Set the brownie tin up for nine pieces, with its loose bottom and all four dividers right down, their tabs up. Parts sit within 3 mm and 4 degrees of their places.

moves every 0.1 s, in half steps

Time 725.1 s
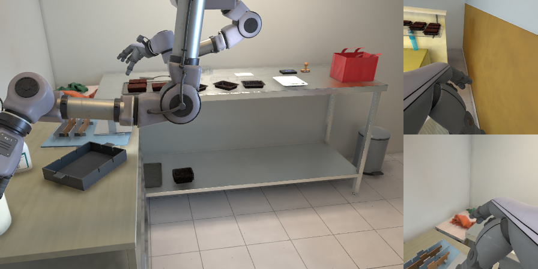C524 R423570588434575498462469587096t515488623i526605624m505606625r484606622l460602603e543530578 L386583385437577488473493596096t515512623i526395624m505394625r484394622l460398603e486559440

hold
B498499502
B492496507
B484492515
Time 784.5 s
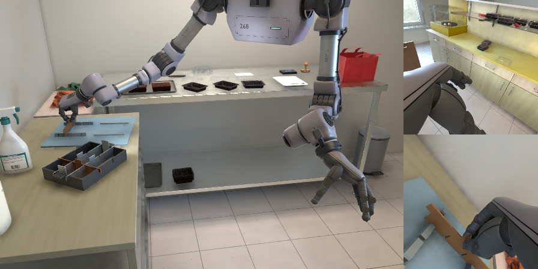C524 R357629588480593530402483489000t515541624i521553625m505553625r489540558l473538553e459575619 L583618417467577445410493544096t515512623i526395624m505394625r484394622l460398603e609594528

R501438498
R505420489500496500500r500501499l500501499
R525430461501482498500
R546456433501470498500
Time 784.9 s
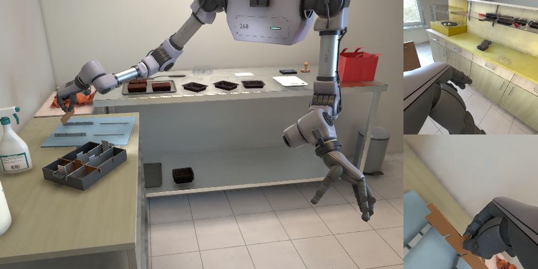C524 R358615585479593529403483484000t515541624i521553625m505553625r488542556l472539552e457572626 L583618417467577445411493544096t515512623i526395624m505394625r484394622l460398603e609594528

R559480415501462498500r500501499l500501499
R559494411501460498500
R559500411501460498500
R561502411501460498500
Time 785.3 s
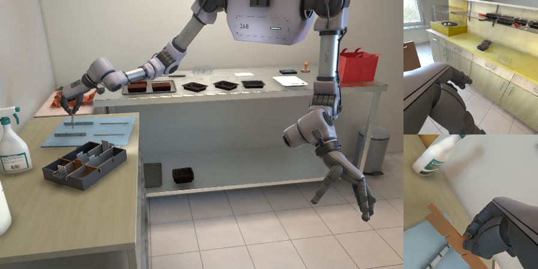C524 R369613569473593524409484461000t515541624i521553625m505553625r488543556l472540551e463576625 L583618417467577445410493544096t515512623i526395624m505394625r484394622l460398603e609594528

R560500413499462497500
R559498411499460497500
R558500412501460498500
R557500414501460498500
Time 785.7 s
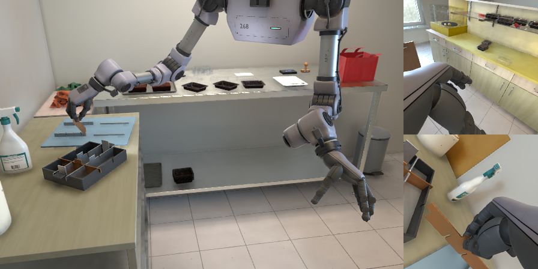C524 R382613549468594515426485435000t515541624i521553625m505553625r488543555l472540551e469582618 L583618417467577445410493544096t515512623i526395624m505394625r484394622l460398603e609594528

R557500414499462497500
R557498412499460497500
R556500413501462498500
R557502414501462498500
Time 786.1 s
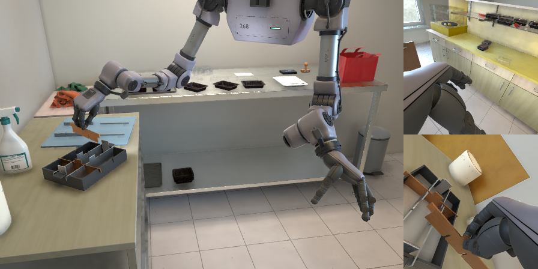C524 R394613530466594507446487417000t515541624i521553625m505553625r488543555l472540551e475587607 L583618417467577445410493544096t515512623i526395624m505394625r484394622l460398603e609594528

R551510422501464498500
R545518433501468498500
R530526454501478498500
R515528476498490499500
